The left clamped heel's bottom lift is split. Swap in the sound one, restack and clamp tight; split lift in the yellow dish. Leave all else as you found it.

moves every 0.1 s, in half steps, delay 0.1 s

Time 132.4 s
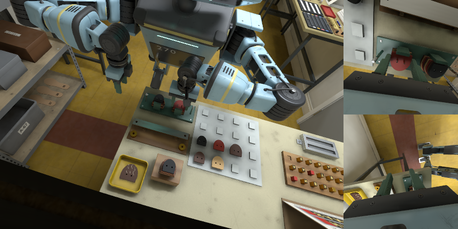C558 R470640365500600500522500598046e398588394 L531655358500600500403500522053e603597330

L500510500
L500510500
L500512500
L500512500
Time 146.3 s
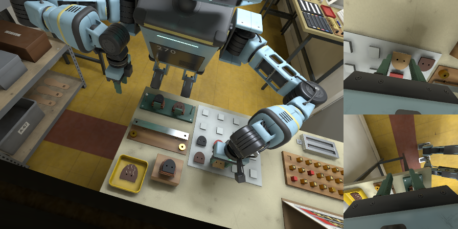C558 R470640365500600500522500598046e398588394 L569658298499600500402499522048e633602342

L465434554
L452456573
L446478581
L445494585
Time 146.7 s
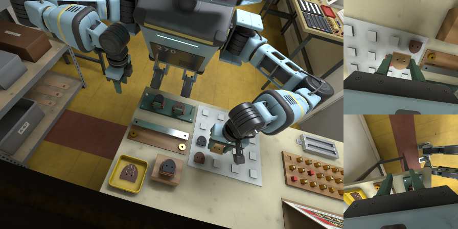C558 R470640365500600500522500598046e398588394 L562644309500600499403500522047e632596341

L445500587
L443500587e465492482
L443500587e459486480
L445500585500500500500
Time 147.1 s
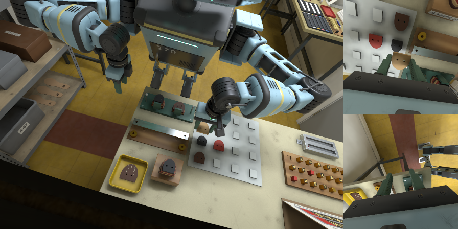C558 R470640365500600500522500598046e398588394 L550643328500600500402500522047e626595338

L445500585
L445500585
L450500579
L458502566500500500500
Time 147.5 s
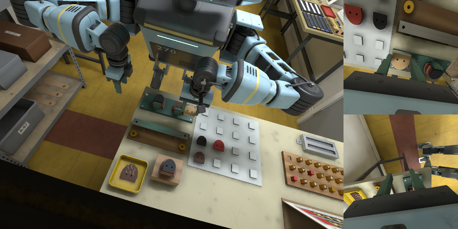C558 R470640365500600500522500598046e398588394 L538644347500600500403500522047e614593333

L470512544e453492491
L483520523e472500496
L494520508
L500518502
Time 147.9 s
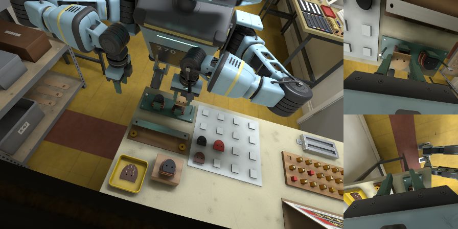C558 R470640365500600500522500598046e398588394 L531646358500600500402500522047e603592331

L500510500
hold
hold
hold
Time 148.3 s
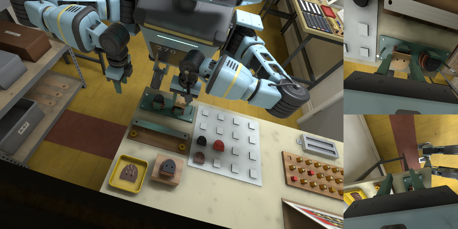C558 R470640365500600500522500598046e398588394 L531648358500600500402500522047e603593330

hold
L500502500500502500500
L500506500
L500510500
L500512500
L500512500
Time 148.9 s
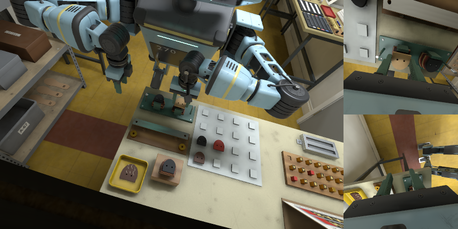C558 R470640365500600500522500598046e398588394 L531649358500600500403500523047e603594330

L500510500
L500510500
L500512500
L502512500
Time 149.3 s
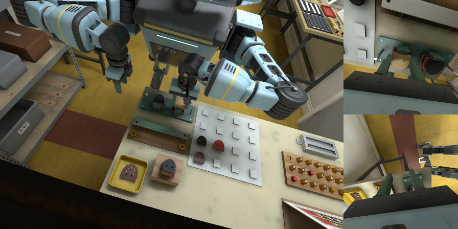C558 R470640365500600500522500598046e398588394 L531652358500600500403500523047e603596330

L502512500
L500510500
L500510500
L500510500
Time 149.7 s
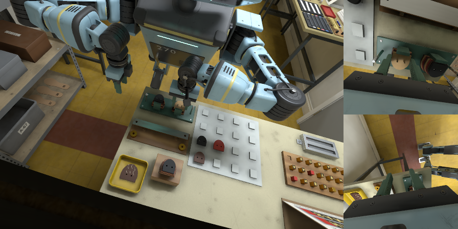C558 R470640365500600500522500598046e398588394 L531654358500600500403500523047e603597330

L500506500
hold
hold
L500502500500500500511
hold
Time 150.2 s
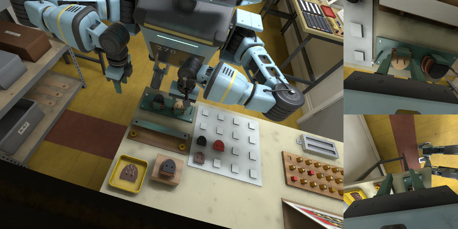C558 R470640365500600500522500598046e398588394 L531655358500600500403500523047e603598330

hold
hold
L500492500
L500472500
L500456498
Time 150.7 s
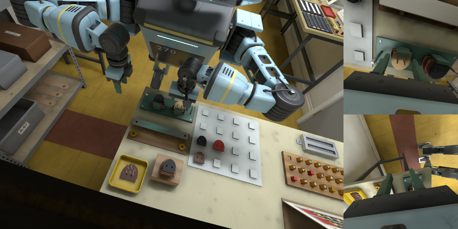C558 R470640365500600500522500598046e398588394 L531655358500600500403500523058e603598330

L504448496
L511452489
L527472472
L546494455
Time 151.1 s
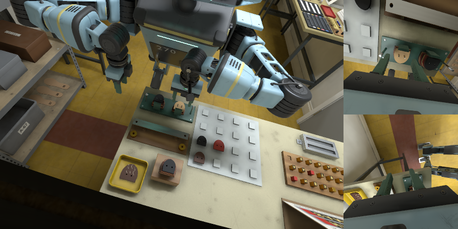C558 R470640365500600500522500598046e398588394 L532645357500600500403500523058e605592331

L563500440
L572500432e586506531
L576500428e586502537
L576500428
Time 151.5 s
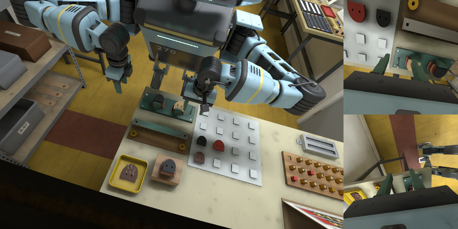C558 R470640365500600500522500598046e398588394 L545644344500600500403500523058e621594336

L576500426
L576508428
L574518430502500500500
L568532434
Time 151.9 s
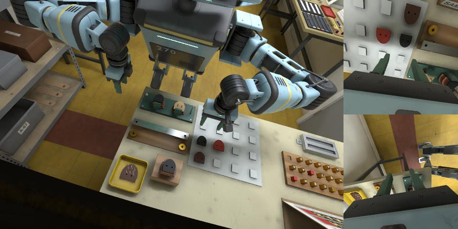C558 R470640365500600500522500598046e398588394 L561644328500600500403500523058e637596344

L553542449
L536546466
L517534483
L504522494e502500502
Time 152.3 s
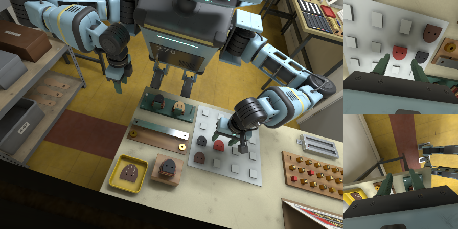C558 R470640365500600500522500598046e398588394 L573653317500600501403499523058e643601349

hold
hold
hold
hold
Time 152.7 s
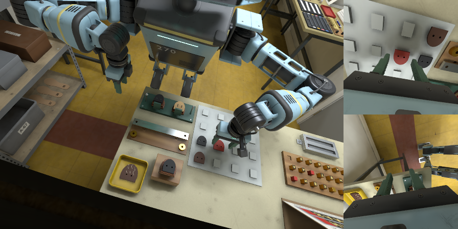C558 R470640365500600500522500598046e398588394 L574656316500600500403500523058e643601349

L498512502500498500500
L498524502500496500500
L498528502
L500524500
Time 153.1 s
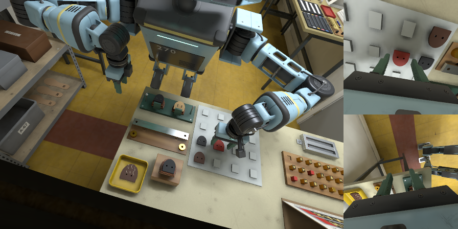C558 R470640365500600500522500598046e398588394 L574659316500600500402500521058e643602349

hold
L500504500
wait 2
L500500500498500500481
hold
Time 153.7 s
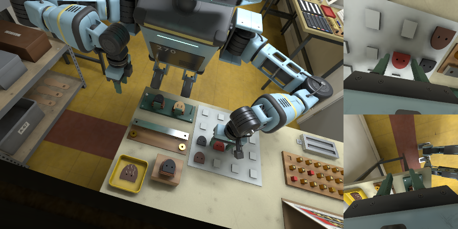C558 R470640365500600500522500598046e398588394 L573661316500600500402500521058e643603349

hold
hold
hold
L500500500502500498492
L500494500
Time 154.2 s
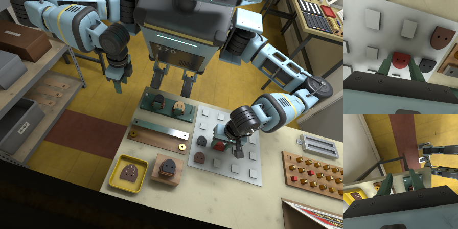C558 R470640365500600500522500598046e398588394 L573661316500600499402500521045e643603349

L500482500500500500500
L496462504
L489438511
L471430526
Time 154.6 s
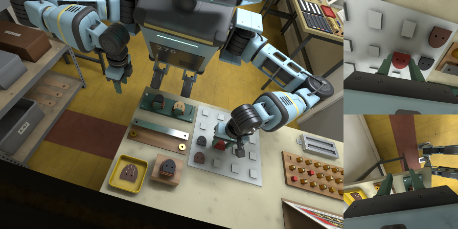C558 R470640365500600500522500598046e398588394 L573657316500600500402500521045e643602349

L452438545e477472481
L437458560e466474474
L430480568e456482468
L426494572e448490465
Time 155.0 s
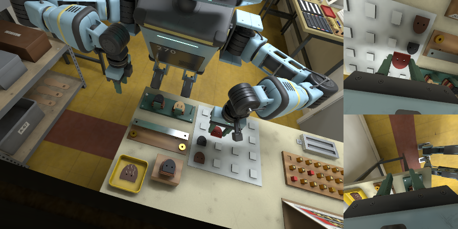C558 R470640365500600500522500598046e398588394 L564644325500600500402500521045e638596345

L424498572500502500500e436492462
L424500574e430488462
L424500572e422486464
L426500570500500502500
